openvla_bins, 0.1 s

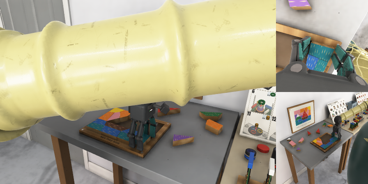R 17 162 717, 0 93 38, -52 32 -79, 78. Base. Camera 455, -1 -93 -38

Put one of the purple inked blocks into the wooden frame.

128 128 128 128 128 128 190 128 128 128
